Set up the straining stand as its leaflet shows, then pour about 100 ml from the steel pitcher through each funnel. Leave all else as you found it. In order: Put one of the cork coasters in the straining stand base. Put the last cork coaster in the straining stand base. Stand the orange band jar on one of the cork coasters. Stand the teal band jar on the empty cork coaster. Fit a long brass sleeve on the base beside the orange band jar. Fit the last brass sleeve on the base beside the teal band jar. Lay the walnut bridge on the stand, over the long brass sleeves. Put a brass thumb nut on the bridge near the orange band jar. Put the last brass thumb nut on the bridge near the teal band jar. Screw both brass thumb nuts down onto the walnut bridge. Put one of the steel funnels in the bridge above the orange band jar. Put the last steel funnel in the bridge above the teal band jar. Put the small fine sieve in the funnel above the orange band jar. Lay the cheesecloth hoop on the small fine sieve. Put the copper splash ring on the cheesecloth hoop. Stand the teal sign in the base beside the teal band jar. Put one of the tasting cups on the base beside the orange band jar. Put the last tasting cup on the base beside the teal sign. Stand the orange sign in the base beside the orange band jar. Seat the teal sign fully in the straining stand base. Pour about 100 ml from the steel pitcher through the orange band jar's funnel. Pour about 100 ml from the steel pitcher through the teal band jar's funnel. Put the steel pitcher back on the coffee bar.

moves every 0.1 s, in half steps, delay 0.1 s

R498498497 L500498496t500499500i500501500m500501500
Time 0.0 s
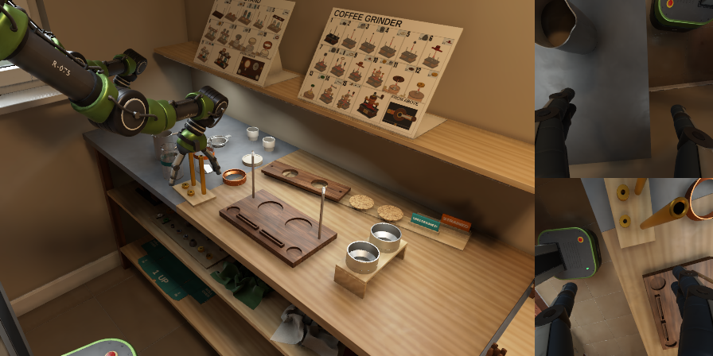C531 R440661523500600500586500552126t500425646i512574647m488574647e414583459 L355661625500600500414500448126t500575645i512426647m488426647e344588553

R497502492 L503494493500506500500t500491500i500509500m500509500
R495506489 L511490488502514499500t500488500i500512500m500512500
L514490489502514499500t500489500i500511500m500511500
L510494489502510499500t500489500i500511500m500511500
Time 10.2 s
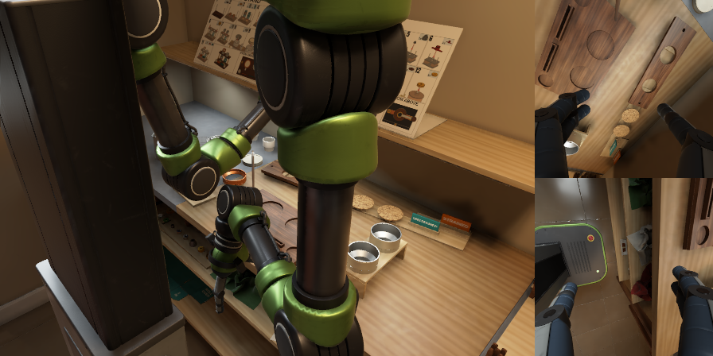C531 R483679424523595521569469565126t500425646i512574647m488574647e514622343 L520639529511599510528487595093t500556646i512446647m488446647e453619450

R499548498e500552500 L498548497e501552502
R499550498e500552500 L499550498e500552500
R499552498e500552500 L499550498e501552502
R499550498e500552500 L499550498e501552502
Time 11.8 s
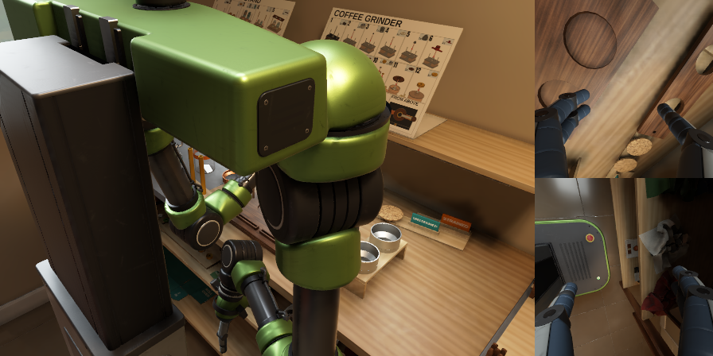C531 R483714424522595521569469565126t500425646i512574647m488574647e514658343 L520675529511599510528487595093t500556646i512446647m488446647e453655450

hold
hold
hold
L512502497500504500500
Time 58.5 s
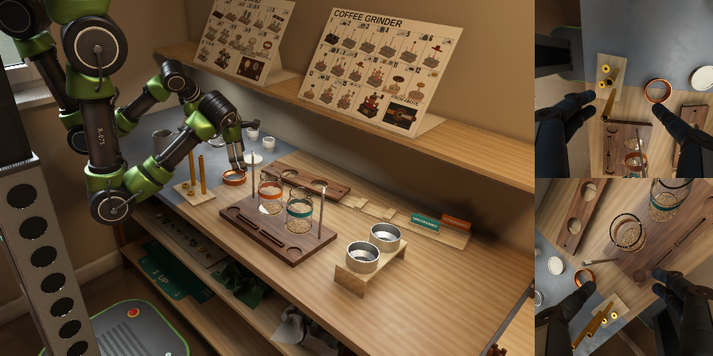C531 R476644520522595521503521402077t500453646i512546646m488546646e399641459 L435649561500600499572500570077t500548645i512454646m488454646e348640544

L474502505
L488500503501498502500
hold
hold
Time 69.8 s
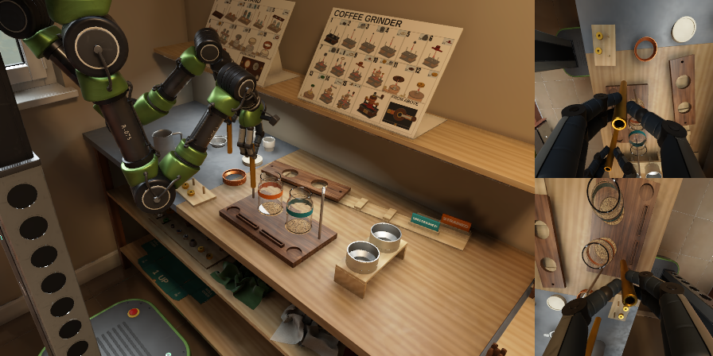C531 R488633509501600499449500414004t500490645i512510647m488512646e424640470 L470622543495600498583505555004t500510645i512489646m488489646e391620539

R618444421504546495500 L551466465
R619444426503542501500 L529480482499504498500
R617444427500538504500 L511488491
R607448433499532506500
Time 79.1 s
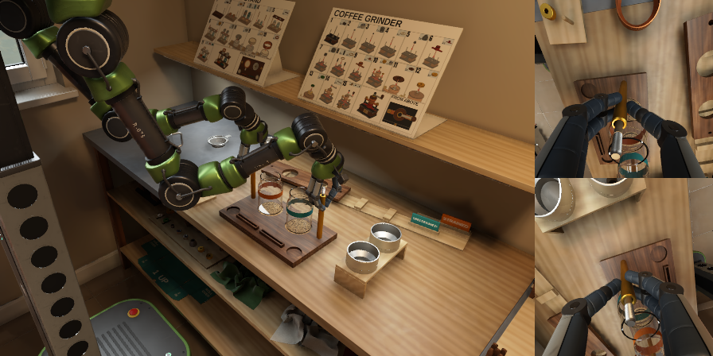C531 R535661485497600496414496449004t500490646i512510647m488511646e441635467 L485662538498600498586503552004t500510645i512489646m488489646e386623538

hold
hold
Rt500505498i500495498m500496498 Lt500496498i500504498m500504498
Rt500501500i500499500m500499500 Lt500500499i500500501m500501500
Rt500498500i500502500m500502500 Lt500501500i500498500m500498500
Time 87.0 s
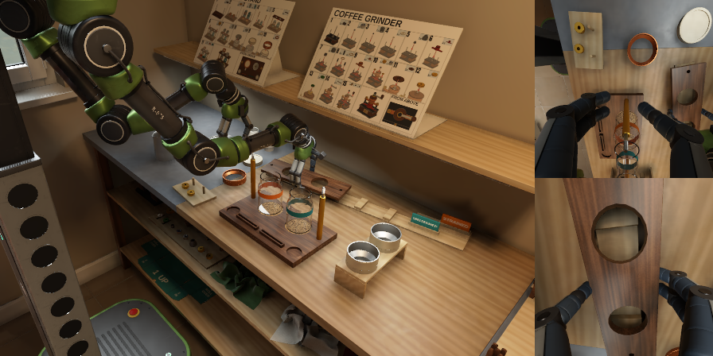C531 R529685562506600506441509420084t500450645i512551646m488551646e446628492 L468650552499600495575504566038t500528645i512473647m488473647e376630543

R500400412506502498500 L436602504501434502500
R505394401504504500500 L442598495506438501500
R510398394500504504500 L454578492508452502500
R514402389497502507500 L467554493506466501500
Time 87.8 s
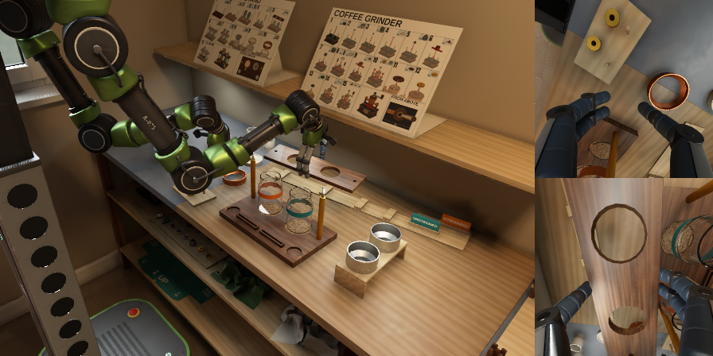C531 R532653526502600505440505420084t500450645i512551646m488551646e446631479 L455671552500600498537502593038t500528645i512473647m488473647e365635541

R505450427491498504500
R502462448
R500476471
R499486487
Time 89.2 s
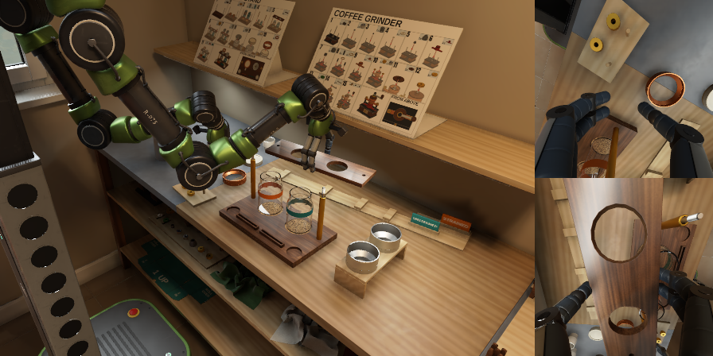C531 R533640515500600500440500420084t500450645i512551646m488551646e450625477 L455665552500600498537502593038t500528645i512473647m488473647e365630541

R497436499e507444503 L496438500e504446500
R497440499e506446501 L497442499e504446500
R496446500e503446501 L498448501e504446500
R496446500e503446501 L498448501e503446501
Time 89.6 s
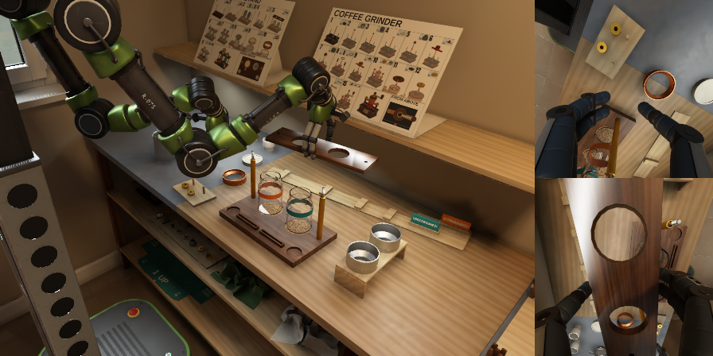C531 R533630515500600500440500420084t500450645i512551646m488551646e450615477 L455654552500600498537502593038t500528645i512473647m488473647e365620541

R496446500e503446501 L497446499e503446501
R497444499e504446502 L497446499e503446501
R497444499e504446502 L497446499e503448501
R497446499e504446502 L496448500e503448501
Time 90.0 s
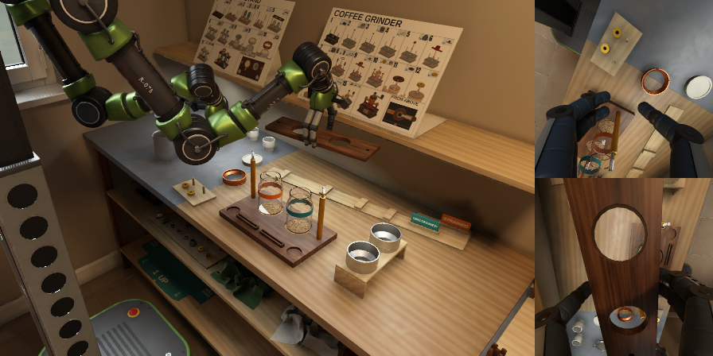C531 R533620515500600500440500420084t500450645i512551646m488551646e450606477 L455645552500600498537502593038t500528645i512473647m488473647e365611541

R496446500e503446501 L496448500e503448501
R496446500e503446501 L496448500e503446501
R496444500e504446502 L497446499e503446501
R496446500e503446501 L497448499e503446501
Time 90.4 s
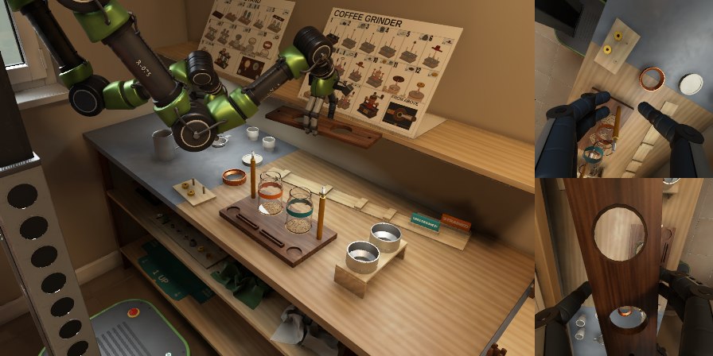C531 R533612515500600500440500420084t500450645i512551646m488551646e450597477 L455636552500600498537502593038t500528645i512473647m488473647e365602541

R497450499e501446502 L497452499e503446501
R497460499e500452500 L497464499e500450500
R497476499e500468500 L496478500e500468500
R496488500 L496490500
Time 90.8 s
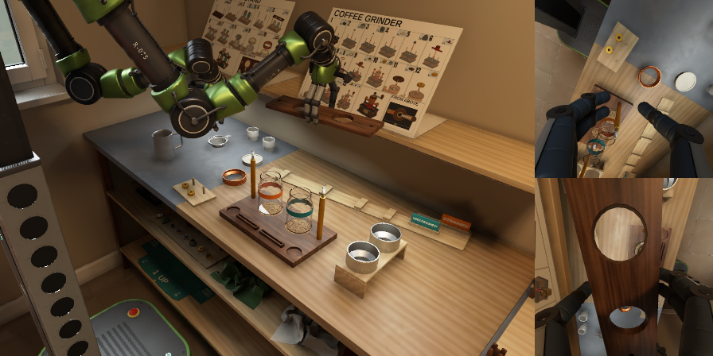C531 R533605515500600500440501420084t500450645i512551646m488551646e450589477 L455630552500600498537502593038t500528645i512473647m488473647e365594541

hold
hold
hold
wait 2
B500496500
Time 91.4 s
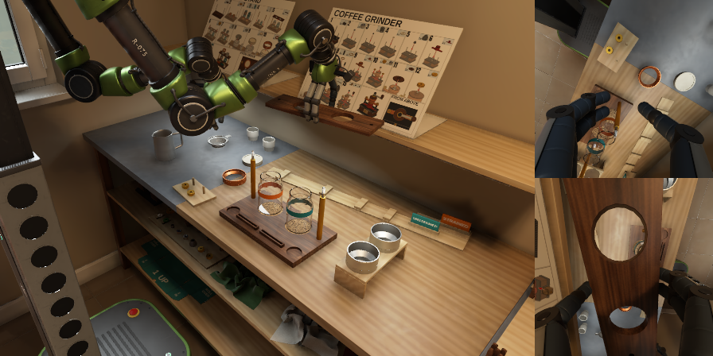C531 R533605515500600500440500420084t500450645i512551646m488551646e449589477 L455629552500600498537502593038t500528645i512473647m488473647e364594541

B499485499
B499473499
B499468499
B499474499
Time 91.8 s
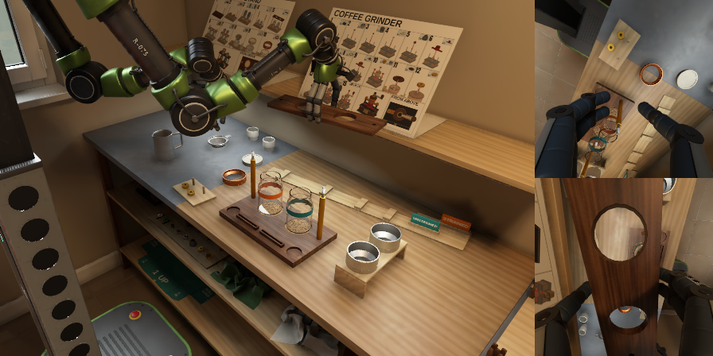C531 R537604511501600500440500420084t500450645i512551646m488551646e455589470 L459629547501600498537502593038t500528645i512473647m488473647e371594534

B499487499
L493498504500500500500
L482496516
hold
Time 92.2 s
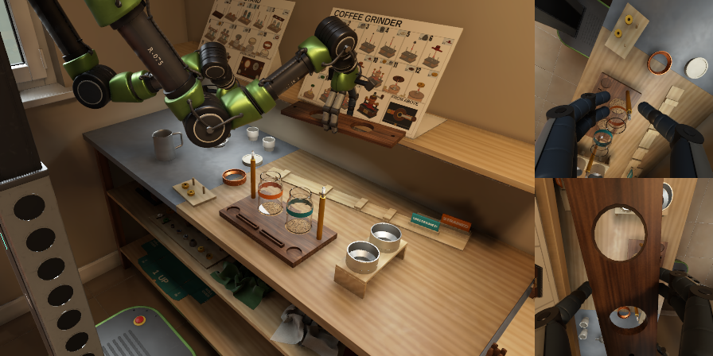C531 R543605503500600501440501420084t500450645i512551646m488551646e457589467 L465629540499600499538501593038t500528645i512473647m488473647e373594532

hold
hold
hold
hold
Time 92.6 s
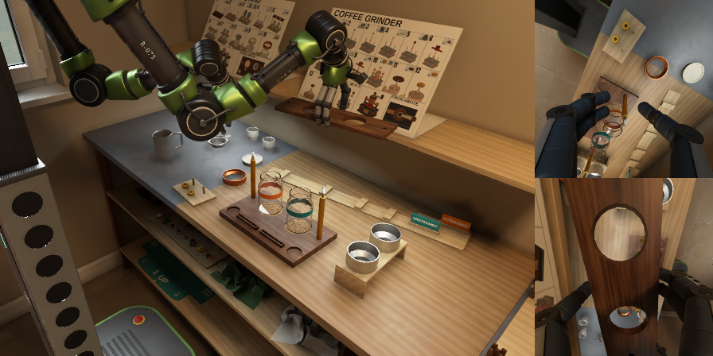C531 R541604506501600500440500420084t500450645i512551646m488551646e457589467 L463629543500600498538502593038t500528645i512473647m488473647e373594532

hold
hold
hold
hold
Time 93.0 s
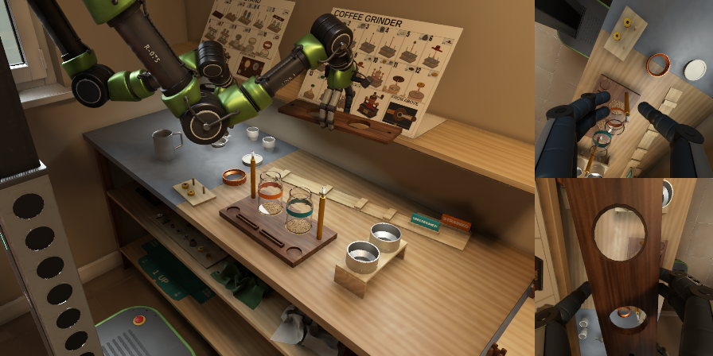C531 R542605505500600501440501420084t500450645i512551646m488551646e458589467 L464629541500600498538502593038t500528645i512473647m488473647e373594532

hold
R496506493 L493508497
R490516492500502500500 L484522498
R478536488500506500500 L469544501
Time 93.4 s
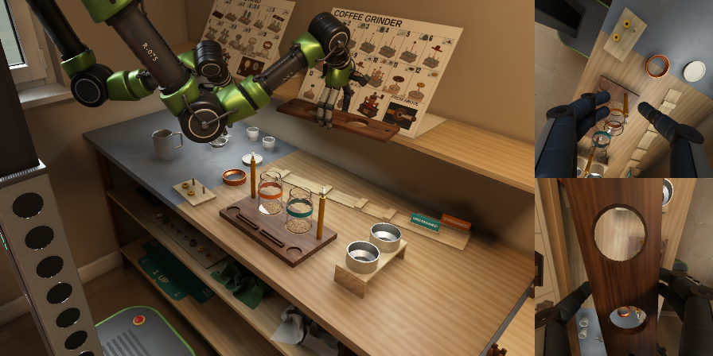C531 R541605505500600500440501420084t500450645i512551646m488551646e457589467 L463629542500600498538502593038t500528645i512473647m488473647e373594532

R467552486500508500500 L456566505502502499500
R455574482500512500500 L441592508
R447592477500514500500 L429612508503502501500
R442604473498514501500 L421624506
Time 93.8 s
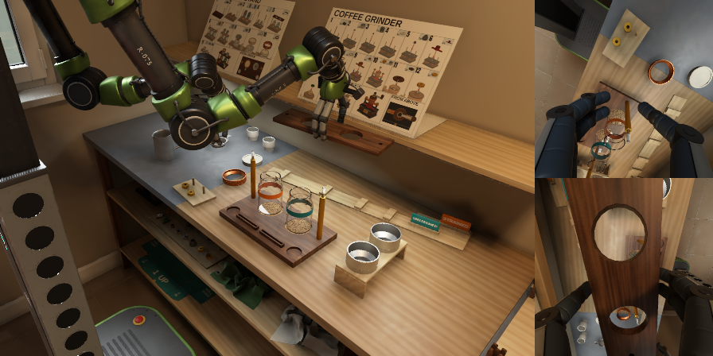C531 R537613503500600501437500423084t500450645i512551646m488551646e450592465 L457640543500600499538501592038t500528645i512473647m488473647e365596532

R443606470498514501500 L418628506502502499500
R448594474499514498500 L416628507
R454578477499512498500 L419624507501504497500
R467554486499508498500 L426610507
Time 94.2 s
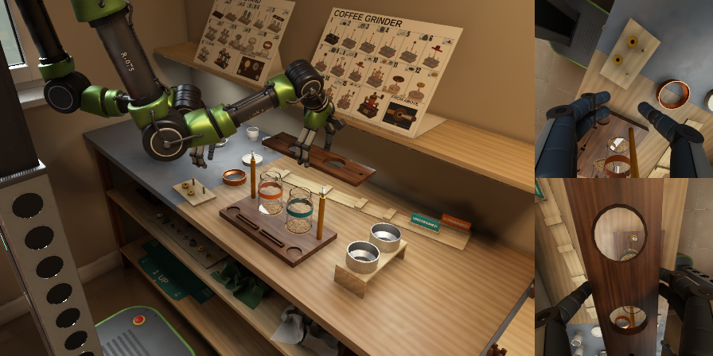C531 R527634497500600500429500429084t500450645i512551646m488551646e433598459 L442665544500600500539500592038t500528645i512473647m488473647e348599533

R477534491500504500500 L435592506
R488516496500502500500 L453566504500502500500
L468544502
L484522501
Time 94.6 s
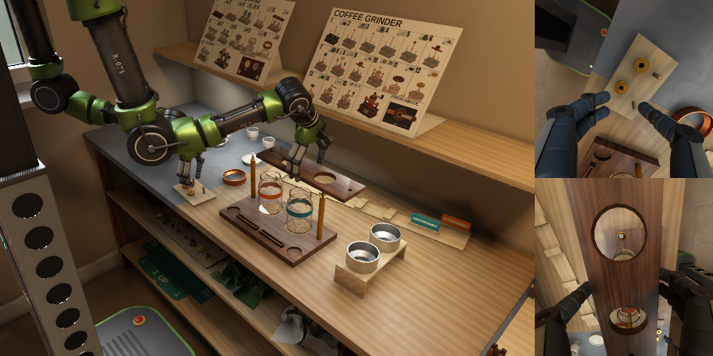C531 R523640496500600500428500431084t500450645i512551646m488551646e429599458 L432680545500600500541500591038t500528645i512473647m488473647e342600534

L493508500
hold
hold
hold
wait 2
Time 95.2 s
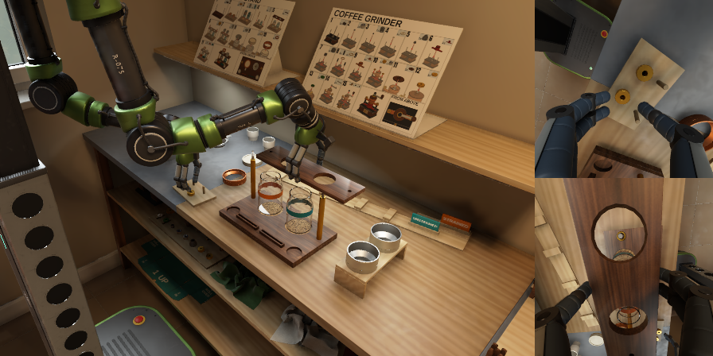C531 R524640496500600500428500431084t500450645i512551646m488551646e429599458 L431682545500600500541500591038t500528645i512473647m488473647e341600534

R498498497 L499500498
hold
hold
hold
R489498509 L498506501
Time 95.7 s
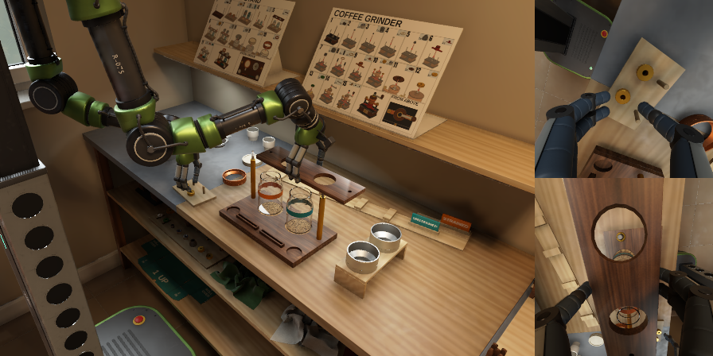C531 R524640495500600500428500431084t500450645i512551646m488551646e429599458 L431682545500600500541500591038t500528645i512473647m488473647e342600534

R480498520 L498514501
R461500539 L497528502
R448500553 L496536500
R439502564 L496534500
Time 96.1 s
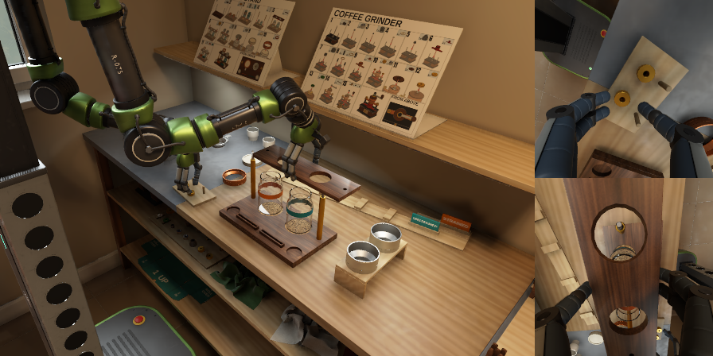C531 R519641501500600500428500431084t500450645i512551646m488551646e426599458 L431687545500600500541500591038t500528645i512473647m488473647e343600534

R439504564502502499500 L496526500
R452508550 L497514499
R466510532
R484508515
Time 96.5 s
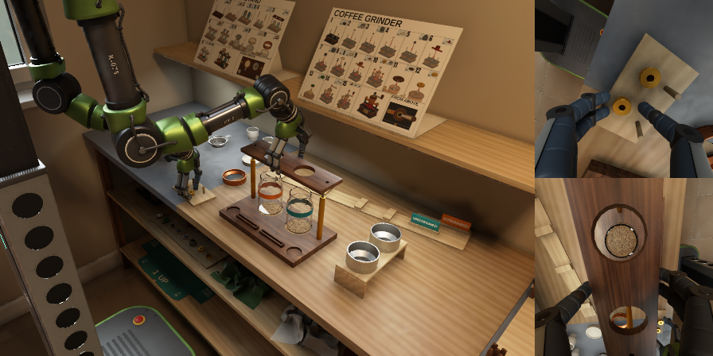C531 R510642510500600500427500432084t500450645i512551646m488551646e422600457 L431690545500600500541500591038t500528645i512473647m488473647e344600533

hold
R496500500
hold
hold
R497498499
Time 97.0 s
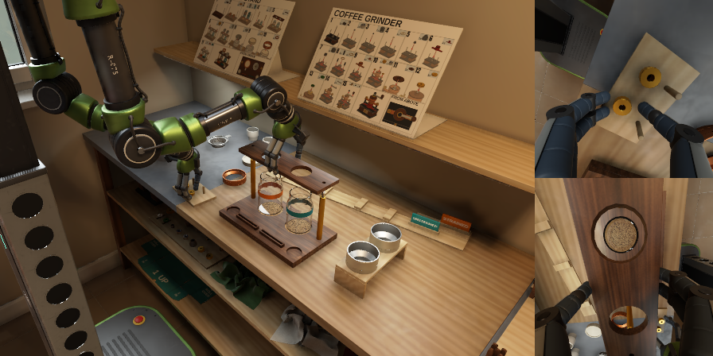C531 R509643511500600500427500432084t500450645i512551646m488551646e421600457 L431690545500600500541500591038t500528645i512473647m488473647e344600533

R497500499
R499504498
R499506498
R497508499
R497508499
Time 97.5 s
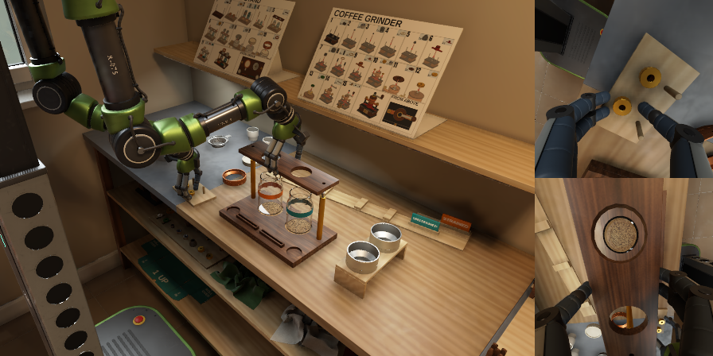C531 R509644511500600500427500432084t500450645i512551646m488551646e421600457 L431690545500600500541500591038t500528645i512473647m488473647e344600533

R497508499
R497508499
R497506499
R497506499
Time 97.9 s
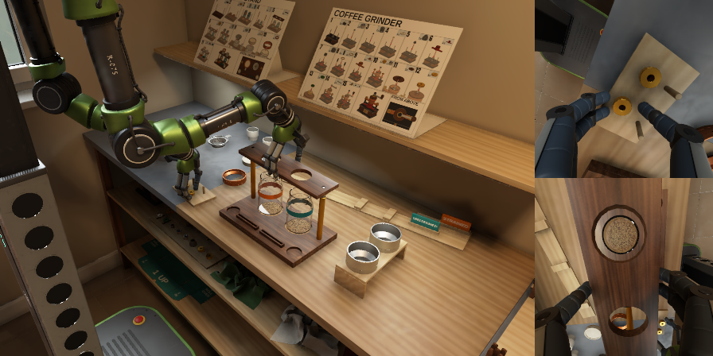C531 R509646511500600500427500432084t500450645i512551646m488551646e421600457 L431690545500600500541500591038t500528645i512473647m488473647e344600533

hold
hold
hold
R497508499
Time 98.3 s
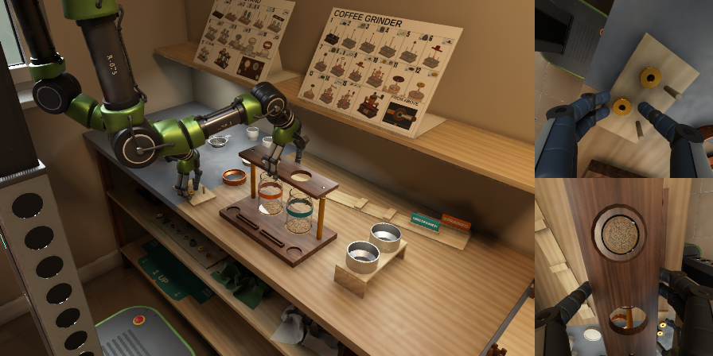C531 R509647511500600500427500432084t500450645i512551646m488551646e421600457 L431690545500600500541500591038t500528645i512473647m488473647e344600533

R497516499
R497524499
R497522499
R497516499
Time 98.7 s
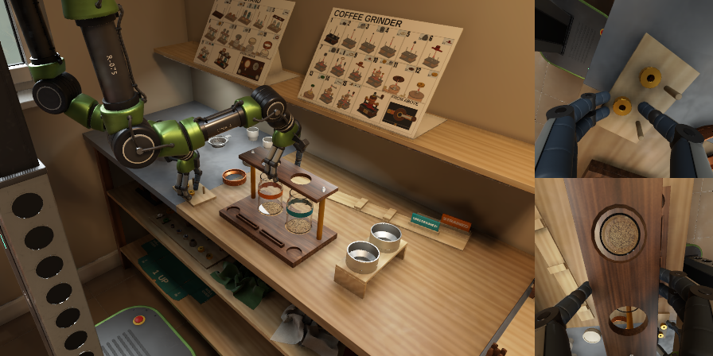C531 R509650511500600500427500432084t500450645i512551646m488551646e421600457 L431690545500600500541500591038t500528645i512473647m488473647e344600533

hold
hold
hold
R497498499t500528497i500477498m500478499 Lt500496500i500505500m500504500
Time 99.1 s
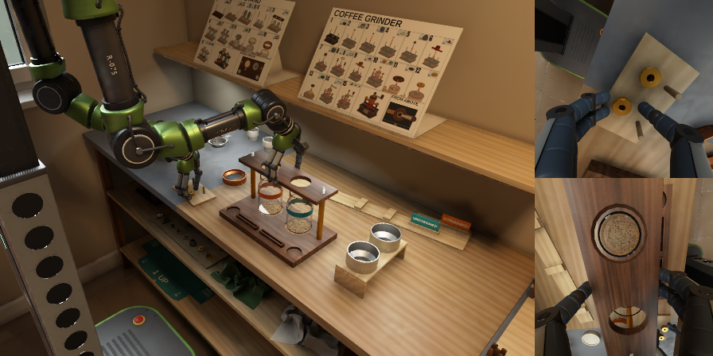C531 R509652511500600500427500432084t500450645i512551646m488551646e421600457 L431690545500600500541500591038t500528645i512473647m488473647e344600533

Rt500509500i500492500m500492500 Lt500488500i500512500m500512500
Rt500499500i500501500m500501500 Li500512500m500512500
Rt500498500i500502500m500502500 Lt500492500i500507500m500508500
Rt500497500i500503500m500503500 Lt500498499i500503499m500502499
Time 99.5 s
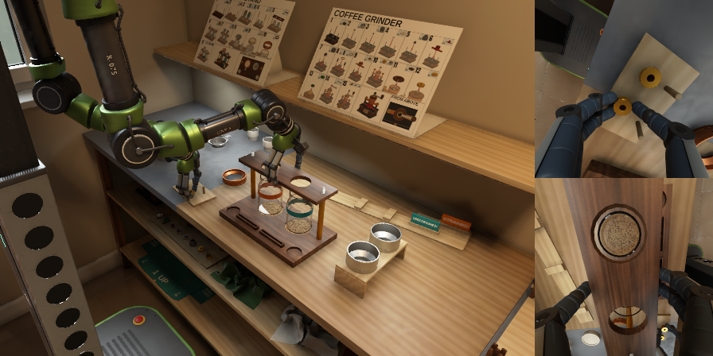C531 R509652511500600500427500432088t500448645i512553646m488553646e421600457 L431690545500600500541500591019t500519646i512483647m488483647e344600533

Rt500497500i500504500m500504500 Lt500494497i500505498m500504498
Rt500491500i500507500m500507500 Lt500490496i500507497m500506497
Rt500493500i500504500m500504500 Lt500491496
Rt500496500 Lt500490497i500509497m500508498
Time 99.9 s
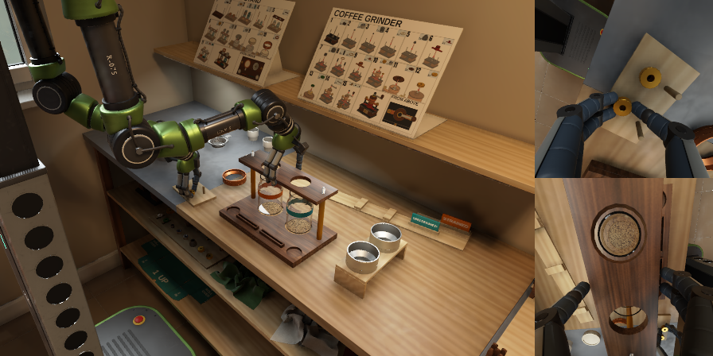C531 R509652511500600500427500432099t500442645i512558646m488558647e421600457 L431690545500600500541500591017t500517645i512483647m488483646e344600533

Lt500491497
hold
L497488499m500508497
Rt500501501 L500474500
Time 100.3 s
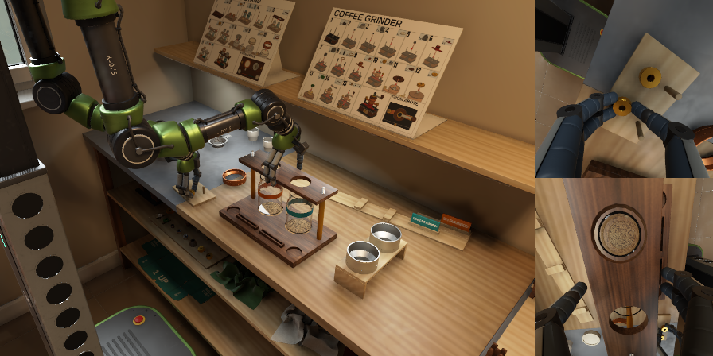C531 R509652511500600500427500432102t500440645i512558646m488558646e421600457 L431690545500600500541500591017t500517645i512484647m488483647e344600533

L505448497500498500500
L516426495500496500500
L541408490500488500500
R497496499 L569398489500482500500
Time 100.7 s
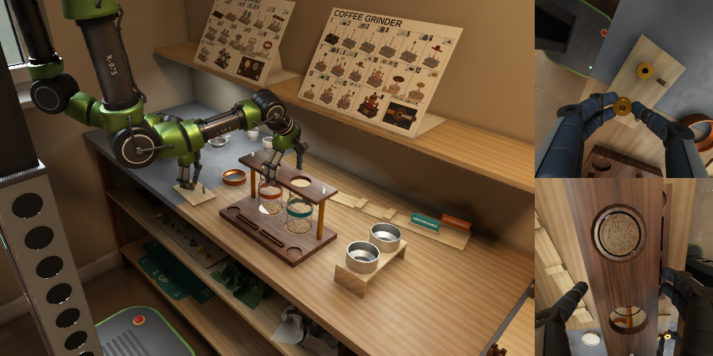C531 R509652511500600500427500432101t500441646i512558646m488558646e421600457 L433679544500600500539500592017t500517645i512484647m488483646e344600533

R500486500 L592390488500480500500
R498474497500498500500 L602388489500480500500
R488458482501494509500 L605386489500480500500
R472450461505490518500 L603386493498480501500
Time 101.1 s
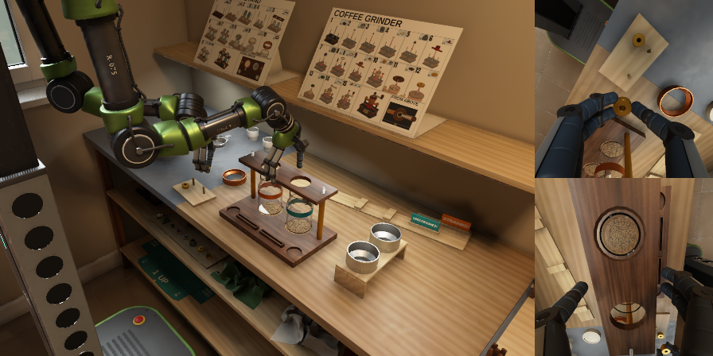C531 R509648510499600500428500431101t500441646i512558646m488558646e421600457 L451660543500600500527500596017t500517645i512484647m488483646e360598532

R443448434508480535500 L599384495498482501500
R415454417512472547500 L598382496497484499500
R387468418513462556500 L598382496497484499500
R368484428515456557500 L598382496497484499500
